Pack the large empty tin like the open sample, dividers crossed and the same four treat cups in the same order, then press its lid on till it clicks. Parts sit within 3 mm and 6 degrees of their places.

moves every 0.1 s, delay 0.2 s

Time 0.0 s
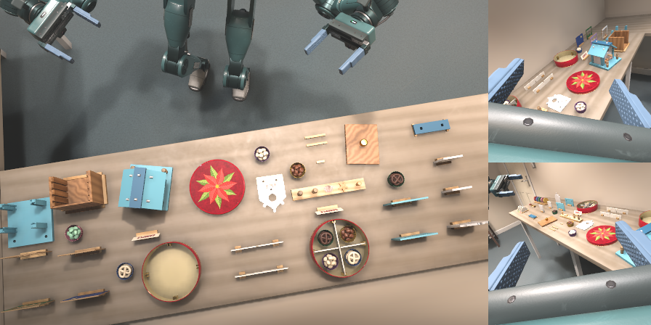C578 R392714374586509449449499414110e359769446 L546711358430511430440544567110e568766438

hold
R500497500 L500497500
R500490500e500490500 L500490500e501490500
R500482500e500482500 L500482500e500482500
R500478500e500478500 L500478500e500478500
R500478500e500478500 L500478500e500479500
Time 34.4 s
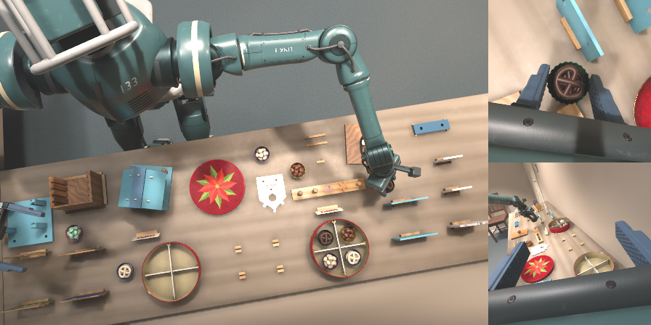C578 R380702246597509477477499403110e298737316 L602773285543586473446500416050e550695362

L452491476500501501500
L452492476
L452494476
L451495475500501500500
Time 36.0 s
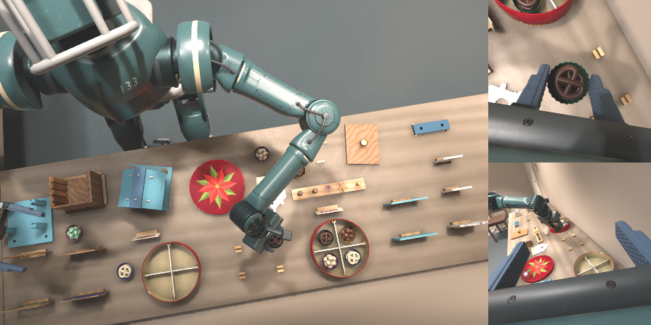C578 R380702246597509477477499403110e298737316 L515767243541587472444500417050e540714316

L452504476
L451505476500501500500
L451505476
L452505476
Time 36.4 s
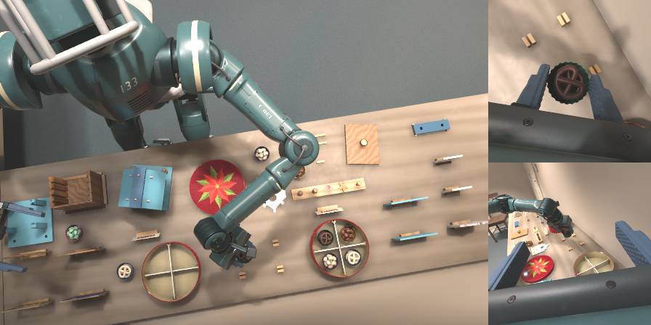C578 R380702246597509477477499403110e298737316 L493769233541587471443500418050e526719299

L452507477
L451508477500501501500
L452509476
L454509477499501500500
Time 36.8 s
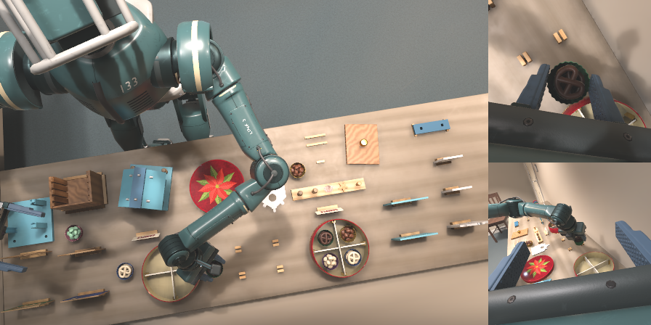C578 R380702246597509477477499403110e298737316 L471772223541587471442500418050e506722287

L461509481
L471507486500501500500
L485504493
L495501498
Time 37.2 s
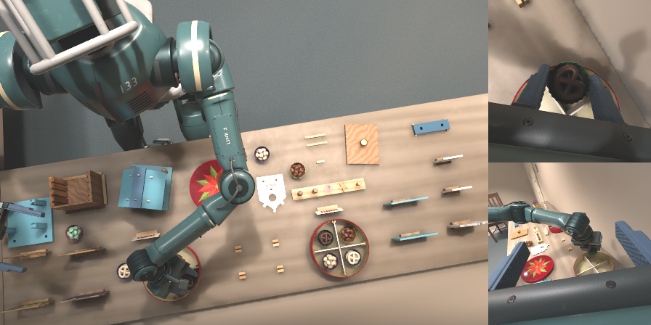C578 R379702246597509477477499403110e298737316 L454775215541587471442500419050e488723280

hold
hold
L501511500
L501522500
L500525500
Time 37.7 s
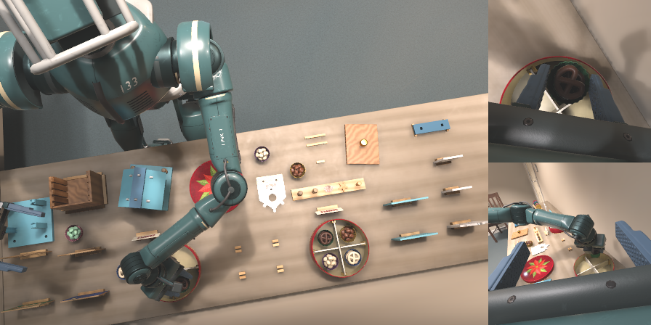C578 R380702246597509477477499403110e298737316 L453776214540587470441500419050e486724280

L500523500
L499520500
L499516500
L500509500
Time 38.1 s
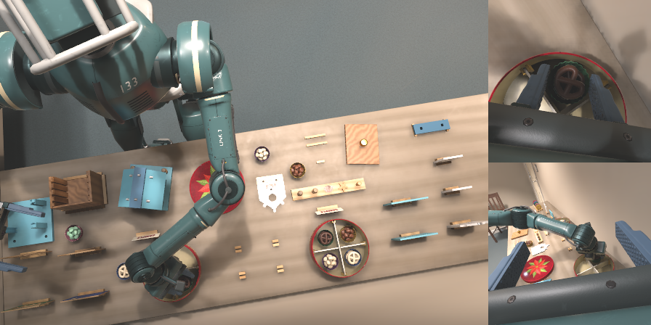C578 R380702246597509477477499403110e298737316 L453787214541587471441500419050e484728282

hold
hold
hold
L500501500500500500505
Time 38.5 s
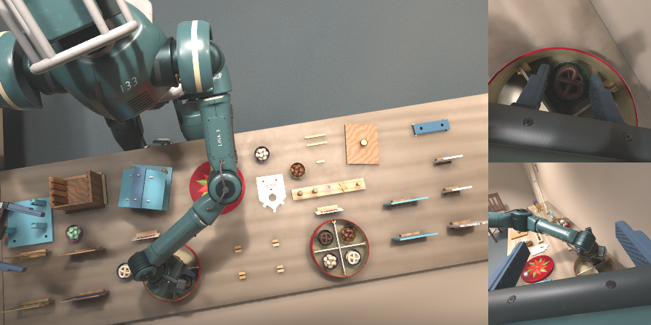C578 R380702246597509477477499403110e298737316 L453790214541586471441500419050e483729282

hold
hold
hold
L501494500
L501484500
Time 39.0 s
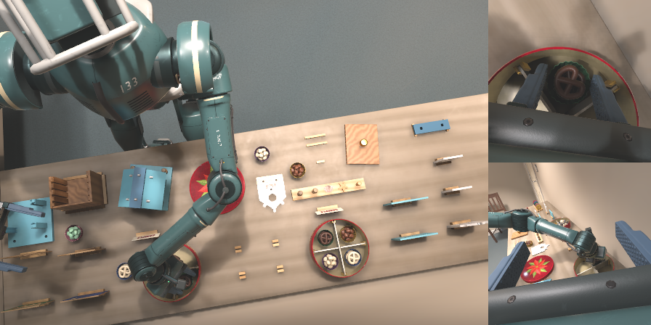C578 R380702246597509477477499403110e298737316 L453790214541586471441500419055e483729282

L501476500
L501473501
L507470504500501500517
L517467510500503500500
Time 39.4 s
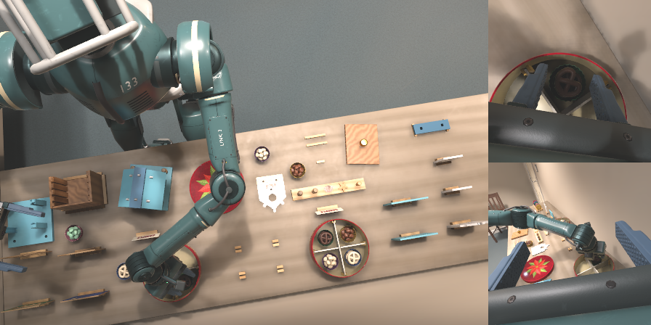C578 R380702246597509477477499403110e298737316 L453781214540587470441500419055e486726281

L527469517500505500500
L535477522500505500500
L541484525500505500500
L543490527500505500500e549491525
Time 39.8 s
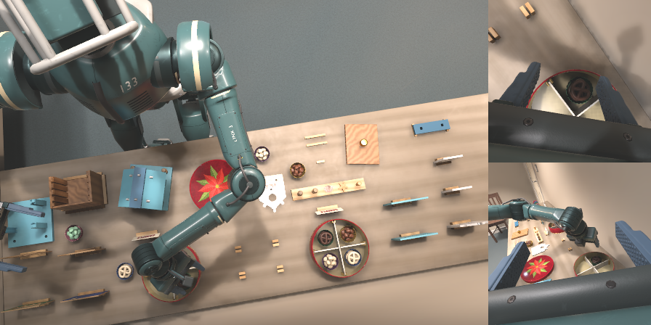C578 R380702246597509477477499403110e298737316 L464768221538586467436499423072e503721284

L543494528501504500500
L543496527501504500500
L543499527501505500500
L543501528501505500500
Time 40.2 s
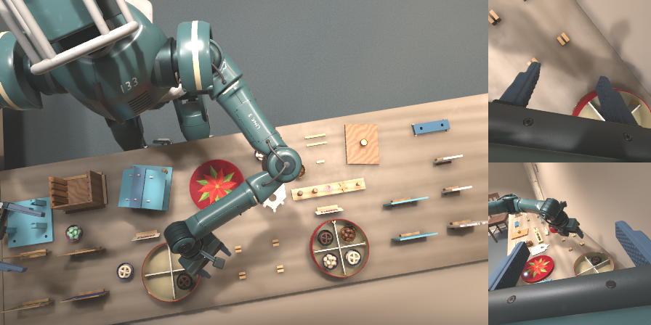C578 R380702246597509477478499403110e298737316 L483764233536587465431499428072e524718297

L543501527500505500500
L543502527500505500500
L543503527500504499500
L543505527500504499500
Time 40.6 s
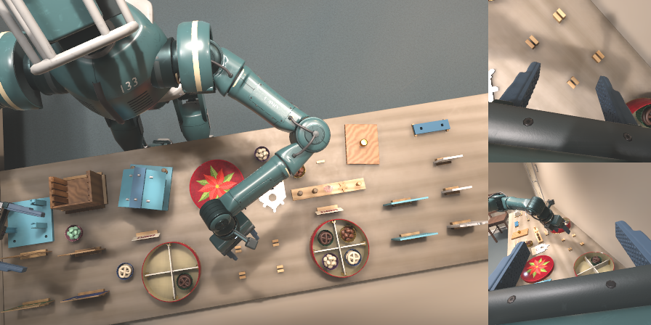C578 R380702246597509477478499403110e298737316 L503765245533587462425499434072e540714316

L543505527500505500500
L543506528501505500500
L543507527501505500500
L542508527500505500500
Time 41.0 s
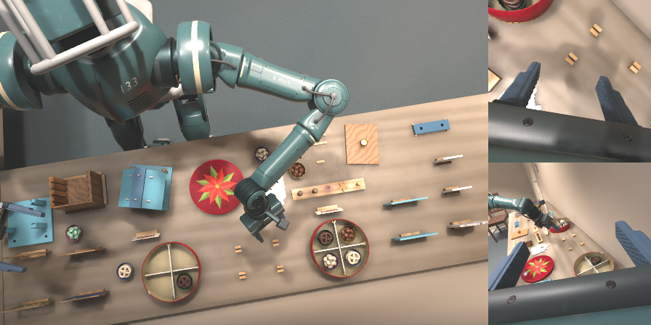C578 R380702246597509477477499403110e298737316 L522767257530586460421500439072e549708338

L538507524500504500500
L530506519500503500500
L519504512
L508502506
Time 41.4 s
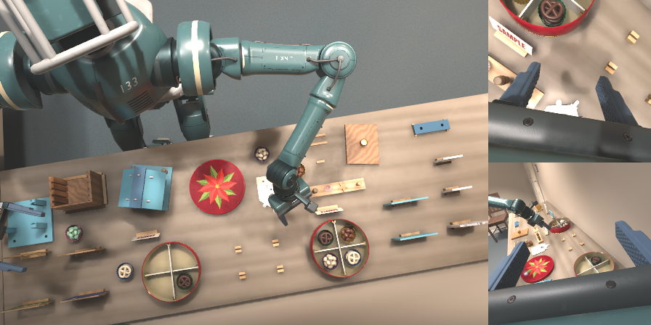C578 R380702246597509477477499403110e298737316 L539770267528586458417500445072e551700355

hold
hold
B499500501
B499496508
B498488521
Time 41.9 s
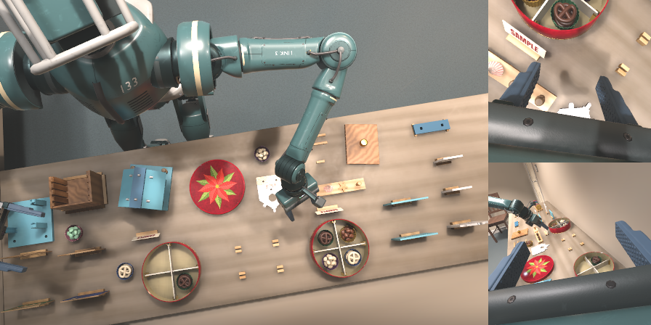C578 R380702246597509478478499403110e298737316 L541771268528587458417500445072e551699357

B496479536
B495473546
B495471552
B495471552
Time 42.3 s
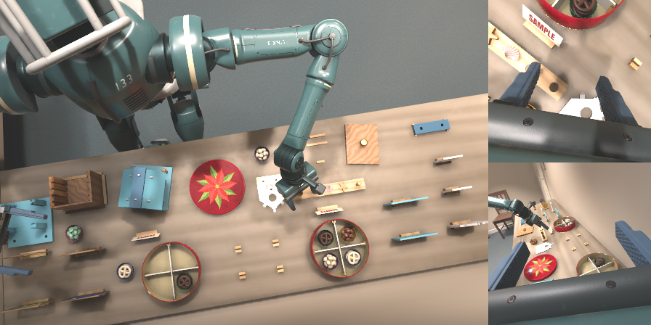C578 R383702244599509487487499401110e295737305 L541771282532587461423500437072e542699371

B496473548
B496479538
B497486525
B499495510
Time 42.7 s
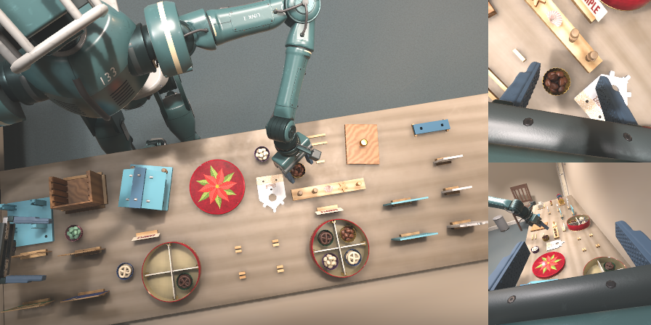C578 R388702242600509502502499400110e293737290 L539770302537586466433500426072e528698391

hold
hold
hold
hold
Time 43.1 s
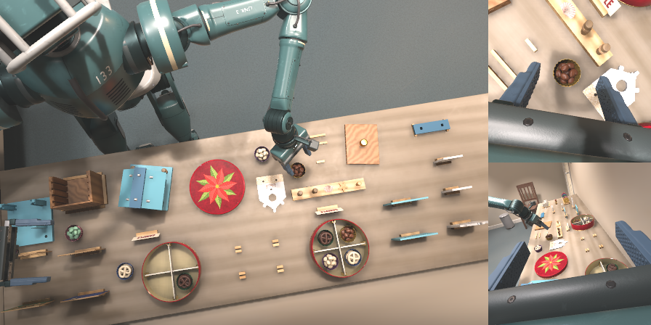C578 R390702241600509503503499400110e293737288 L539771304537587467434500425072e526699393

hold
hold
R504515497503505506462 L499505500
R508532493506510513500 L499511499
R511544490508513519500 L499512499
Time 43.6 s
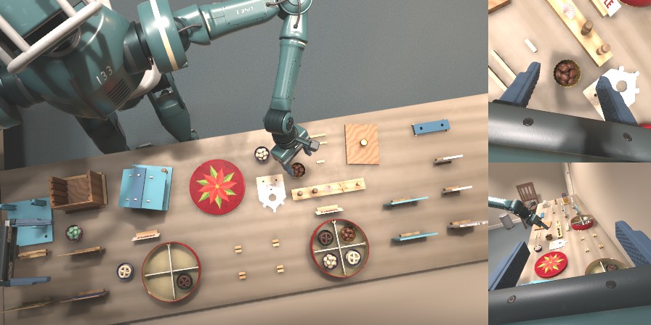C578 R390702241599510502502499400110e292736288 L539771304538586467434500425072e526699393

R512552488510515523500 L499510499
R511555488510517524500 L499506500500501500500
R510555488510518523500 L500502500
R509555488510518523500 L500500500500500500500
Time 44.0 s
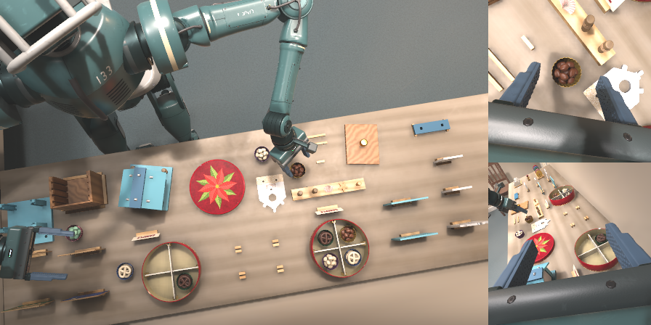C578 R394723236591540485480511403078e289729286 L539775304537587467434500425072e527700391

R508555488510518524500
R508554489510518524500
R509553490510518524500
R508553490510517524500
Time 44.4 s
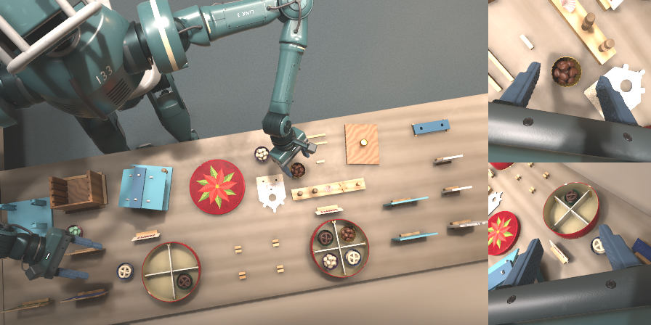C578 R398748231565571473450514414072e301732277 L539776304537587467434500425072e527700391

R508550490510517523500
R507542493508514520500
R505531495506510515500
R502516498503506508500
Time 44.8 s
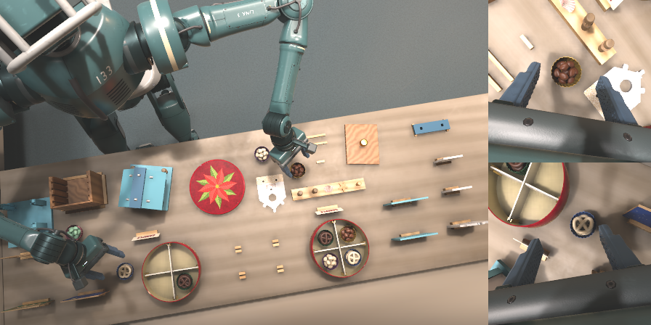C578 R402771226529592475426505432072e320737268 L539776304537587467434500425072e527700391

R501504499501502502500 L500500500
R500500500
hold
L501502500500500500497
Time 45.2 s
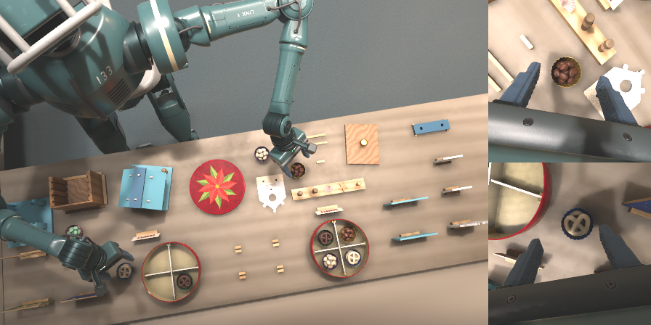C578 R402777225518596477421500438072e325737267 L539776304537586467433500425072e527700391

L502511498
L504520496500500500497
L506523496
L505523496
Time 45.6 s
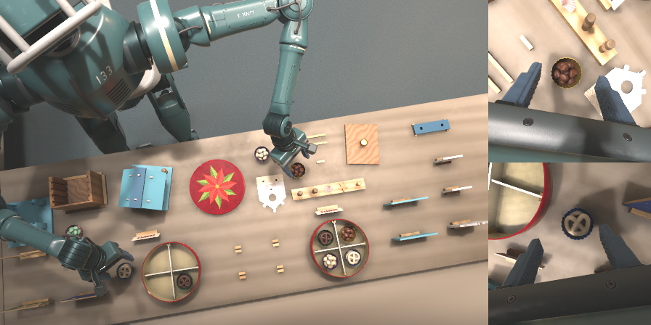C578 R402777226518596477422500438072e325737267 L539779303537587467433500425066e527702389

L504521497
L503518498
L502510498
L500503500500500500497
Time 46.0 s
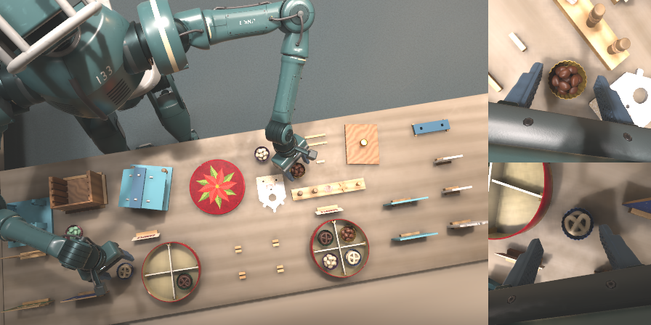C578 R403777225518596477422500438072e325737267 L542788302537586467433500425066e528705385

L500500500500500500497
L500500500500500500497
hold
L500499500500500500497
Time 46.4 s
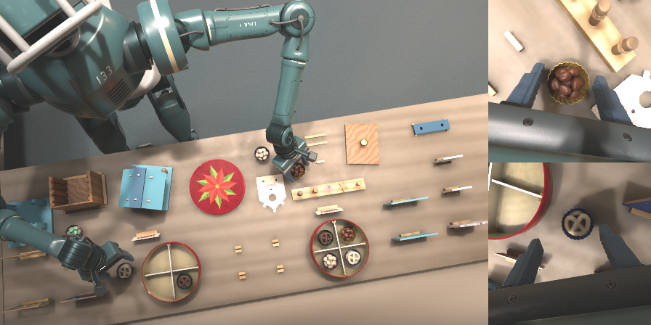C578 R403777226518596477422500438072e325737267 L542790301537587467433500425060e528706384

hold
L500500500500500500497
L500500500
L500500500500500500497
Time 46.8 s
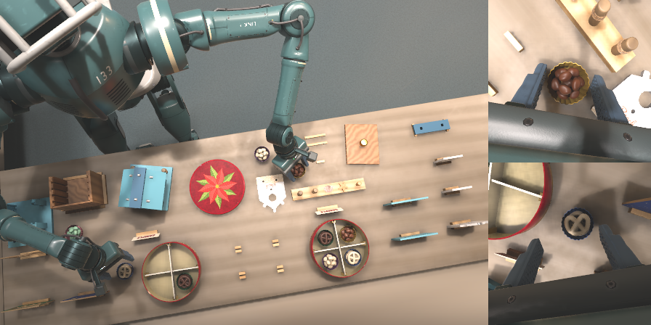C578 R403777225518596477422500438072e325737267 L542790301537587467433500425054e528706384

hold
L500500500500500500497
hold
hold
hold
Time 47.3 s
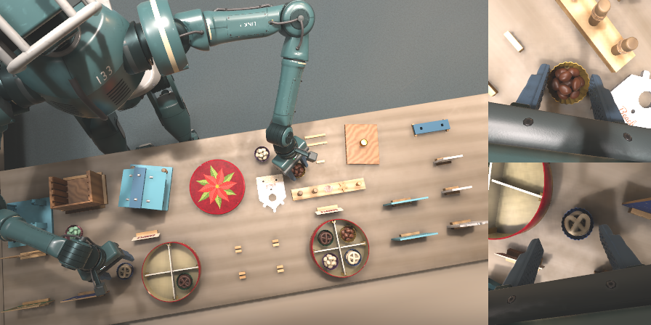C578 R403777225518596477422500438072e325737267 L542790301537587467433500425050e528706384

L498486497500503500500
L493472493500507500500
L482466484500511500500
L471467474500514500500
L465473468500516500500
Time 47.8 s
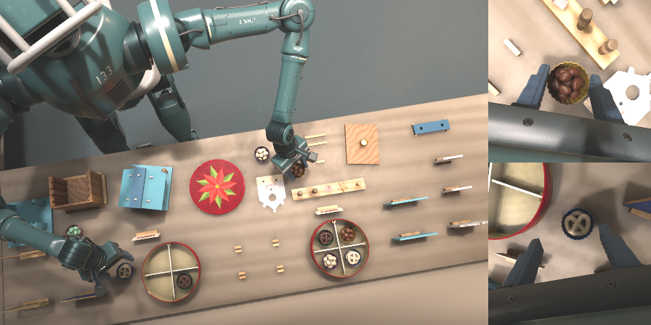C578 R403777226518596477422500438072e325737267 L538780298534587463426500432050e528703386

L461479465500516500500
L459485464500516500500
L458488463500516500500
L458490463500515500500e502509464
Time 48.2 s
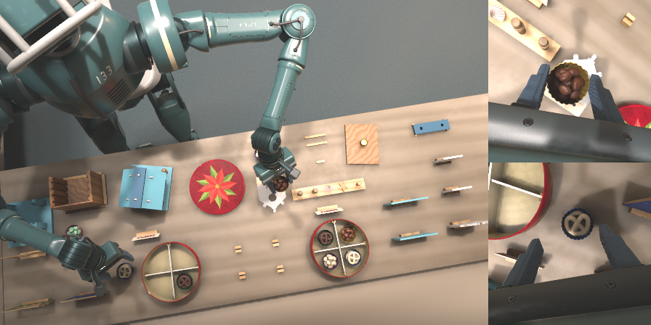C578 R403777226518596477422500438072e325737267 L521771283524587456412500452050e529708377

L458493464500515500500e499510461
L458494463499516500500e496512460
L457497463499516501500e494512460
L457498464500516501500e491510458
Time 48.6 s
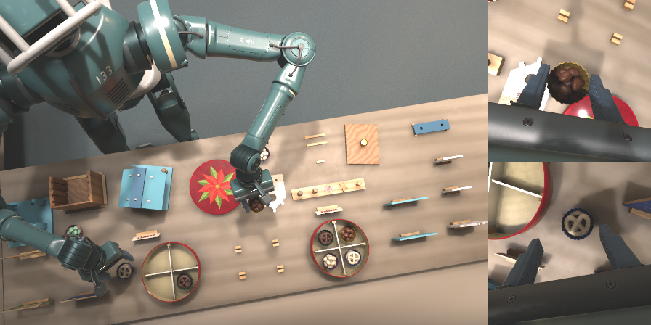C578 R403777225518596477422500438072e325737267 L502767267513587452403500475050e528713360

L457498464500516500500e488509457
L457499464499516500500e485508458
L457500464499516500500e482508458
L457502464500515500500e480506459
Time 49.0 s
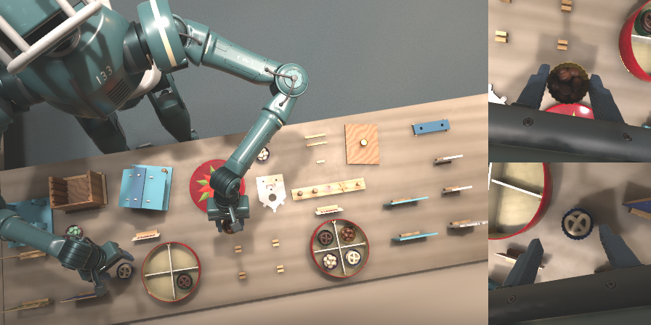C578 R403777225518596477422500438072e325737267 L482766251501587450400500499050e523717341

L457503464500515500500e477505460
L457504464499516500500e474504461
L457506465500516501500
L458507465500516501500
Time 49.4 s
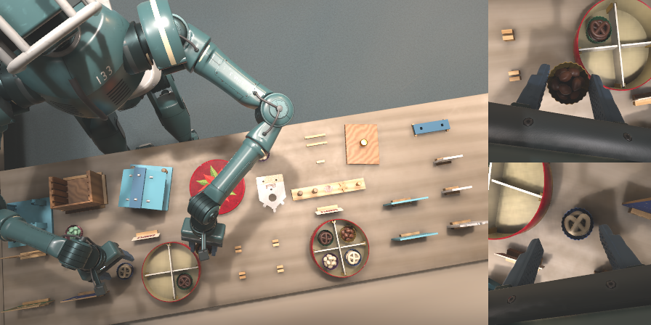C578 R403777225518596477422500438072e325737267 L463768235489587451403500523050e512719323

L458508465499516500500
L458510466499515500500
L460512467499515500500
L467512472500513500500
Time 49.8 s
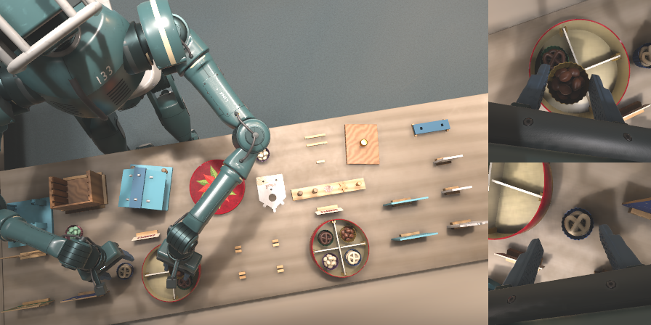C578 R403777225518596477422500438072e325737267 L444771220477587456411500546050e496721308

L475510480500509500500
L487505490499505500500
L497502497
hold
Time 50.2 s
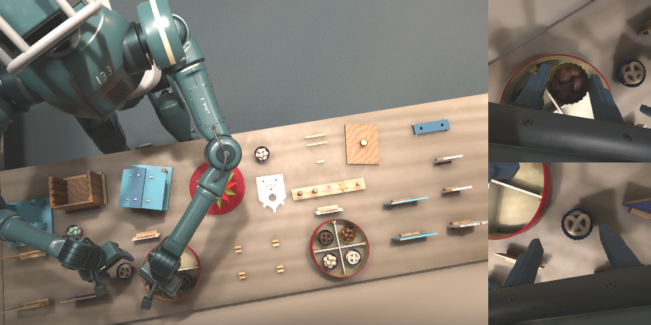C578 R402777225518596477422500438072e325737267 L432775211471587459419500559050e481722300

hold
hold
hold
L501510500
L501521500501499500500
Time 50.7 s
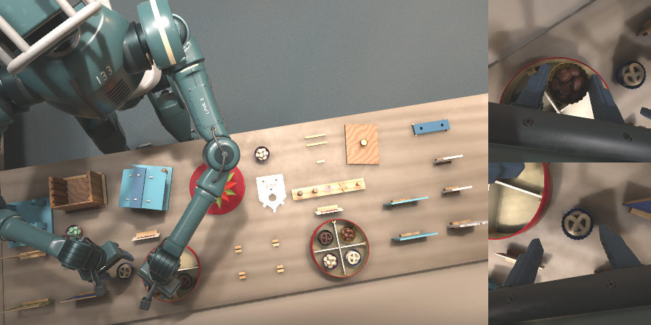C578 R403777225518596477422500438072e325737267 L432776211471586459419500559050e481723301

L500524500
L499522500
L500520501
L501516501
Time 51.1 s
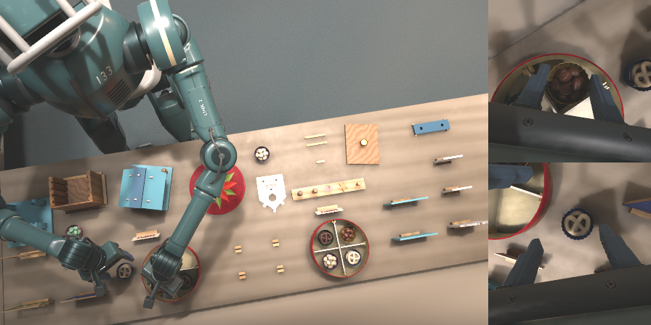C578 R403777225518596477422500438072e325737267 L432785211471587460419500558050e478727301

L500509500
hold
hold
L500500500500500500504
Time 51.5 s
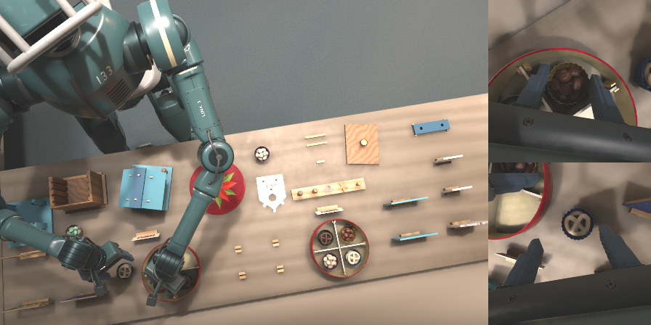C578 R403777225518596477422500438072e325737267 L433789211471587459419500558050e477729301

hold
hold
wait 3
L500498500
L500489500
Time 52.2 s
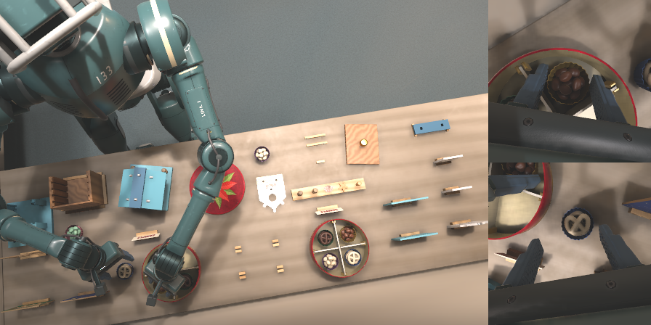C578 R403777225518596477422500438072e325737267 L433789211471587459419500558054e477729301

L500480500
L501474502
L504473505501498500518
L512472515502495500500
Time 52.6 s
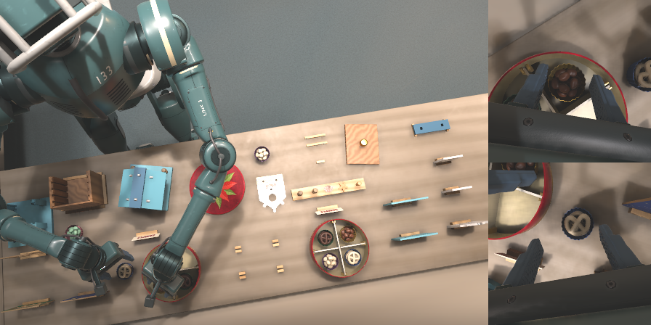C578 R403777225518596477422500438072e325737267 L433782211471587459419500558054e480725301

L520474527502493500500
L526480536502492499500
L529487541503492499500
L530493543503492500500
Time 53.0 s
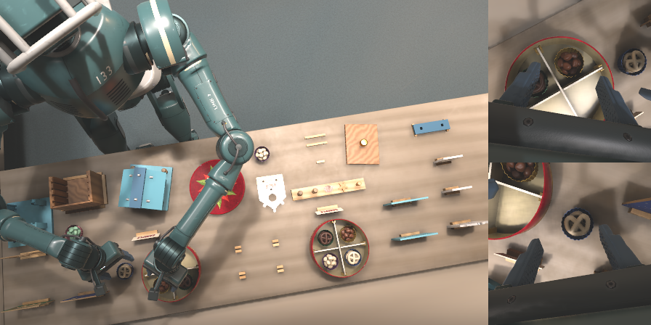C578 R403777225518596477422500438072e325737267 L441771222476588459413499550072e495720307

L531496544503492500500
L531499544503492499500
L531500544503491499500
L531501544503491500500
